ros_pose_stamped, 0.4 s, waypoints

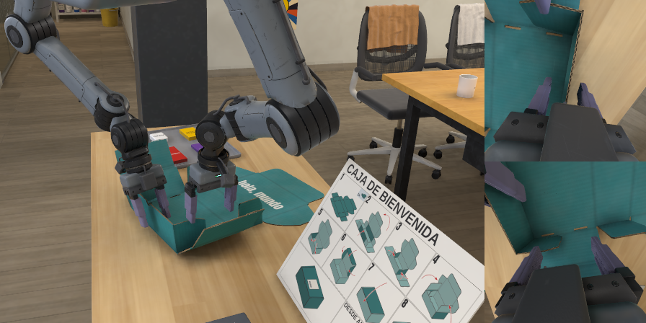R 215 -33 92, 1 10 -100, 99 -15 -1, 93. L 140 89 48, 5 -35 -93, -98 14 -10, 50. Base. Camera -457 -859 706, 62 66 -42, 74 -68 2
right_pose: {position: {x: 0.2151, y: -0.0330, z: 0.0921}, orientation: {x: -0.759, y: -0.649, z: -0.034, w: 0.035}}
right_gripper: {position: 0.0927}
left_pose: {position: {x: 0.1400, y: 0.0886, z: 0.0477}, orientation: {x: 0.638, y: -0.748, z: 0.153, w: 0.098}}
left_gripper: {position: 0.0501}
base: {forward: 0.0000, left: 0.0000, turn_left: 0.000}

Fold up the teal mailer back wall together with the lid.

right_pose: {position: {x: 0.2105, y: -0.0337, z: 0.0863}, orientation: {x: -0.758, y: -0.651, z: -0.036, w: 0.028}}
right_gripper: {position: 0.0938}
left_pose: {position: {x: 0.1379, y: 0.0889, z: 0.0476}, orientation: {x: 0.639, y: -0.748, z: 0.153, w: 0.098}}
left_gripper: {position: 0.0101}
base: {forward: -0.0002, left: 0.0000, turn_left: 0.000}
